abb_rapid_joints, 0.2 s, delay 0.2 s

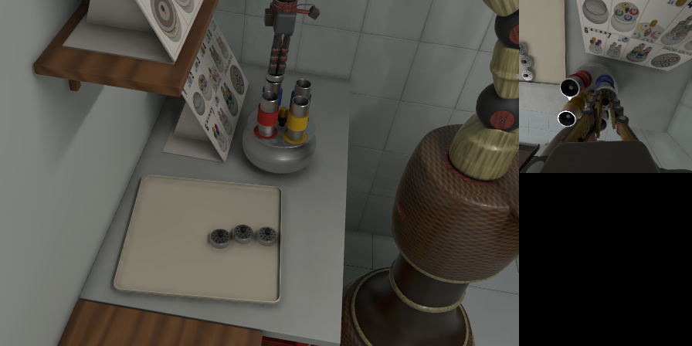R joints 29 11 27 81 0 61 -26, 557 -290 294, 0 0 -100, -5 -100 0, 13. Torso joints 251. Camera 883 1023 1168, -17 -70 -69, -98 15 9
MoveAbsJ [28.9,10.8,26.8,80.7,-0.2,61.3,-25.9], vmax, fine, tool0;
g_MoveTo 13.1;
Set_torso [250.8];

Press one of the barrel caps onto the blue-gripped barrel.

MoveAbsJ [29.0,11.3,27.4,80.9,0.7,60.2,-26.4], vmax, fine, tool0;
g_MoveTo 0.0;
